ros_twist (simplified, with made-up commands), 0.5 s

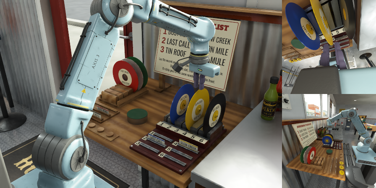R 593 -86 216, 0 -1 -100, -15 -99 1, 13. Base. Camera -250 -561 647, 67 60 -44, 65 -76 -3

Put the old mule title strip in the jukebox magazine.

twist: {linear: {x: -0.108, y: 0.256, z: -0.021}, angular: {x: 0.00, y: -0.01, z: -0.62}}
gripper: {position: 0.013}
cmd_vel: {linear: {x: 0.000, y: 0.000}, angular: {z: 0.000}}
